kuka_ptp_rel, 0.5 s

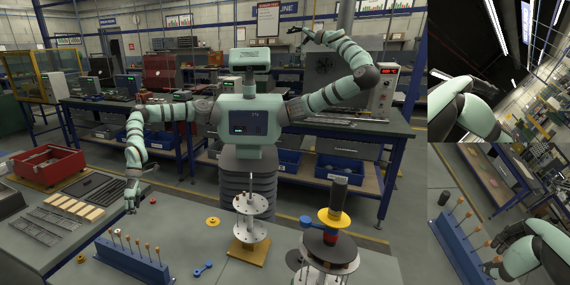R joints 69 83 -78 96 83 -48 53, 543 -392 243, -1 1 -100, 100 0 -1, 23, tips 13 22 105, 20 57 105, 5 57 105. L joints 117 71 26 119 152 -54 76, -152 207 792, -38 -78 -50, 25 43 -87, 81, tips 13 10 103, 18 -89 104, 3 -90 105. Torso joints 313. Base. Camera 1212 62 812, -90 -19 -39, -19 98 -4

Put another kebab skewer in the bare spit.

R: PTP_REL {A1 -3.89, A2 -6.29, A3 3.87, A4 -26.41, A5 21.48, A6 3.57, A7 -33.89}
R: GRIP(22.5)
L: PTP_REL {A1 0.05, A2 0.05, A3 0.01, A4 -0.03, A5 0.02, A6 0.00, A7 0.03}
